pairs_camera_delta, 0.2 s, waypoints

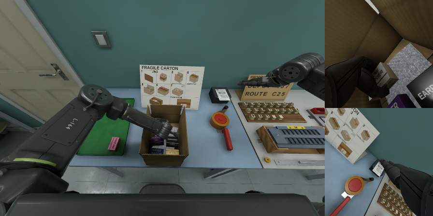R 400 -55 532, 0 74 67, 1 -67 74, 24, tips 47 87 62, 22 120 81, 3 129 86, -15 119 85, -33 104 70. L -15 128 714, -21 59 78, -6 79 -61, 48, tips 13 -10 104, 18 -71 105, 3 -71 105, -11 -71 102, -23 -67 92. Base. Head 0 52. Camera 1530, 0 -61 -79

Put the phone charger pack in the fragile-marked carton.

R: position x=+0 y=+0 z=+0 grip=+1 thumb thumb_x=+0 thumb_y=-1 thumb_z=+1 index index_x=+0 index_y=-1 index_z=+0 ring ring_x=-1 ring_y=+2 ring_z=-3 little little_x=+0 little_y=+0 little_z=+0 | L: position x=+0 y=+2 z=+2 rotation rx=+0.1 ry=+0.1 rz=+0.0 grip=+2 thumb thumb_x=+0 thumb_y=+1 thumb_z=+0 index index_x=+0 index_y=-1 index_z=+0 middle middle_x=+0 middle_y=-1 middle_z=+0 ring ring_x=+0 ring_y=-2 ring_z=+0 little little_x=+0 little_y=-2 little_z=+0 | base forward=+0 left=+0 turn_left=+0.0 | head pan=+0.1 tilt=+0.0
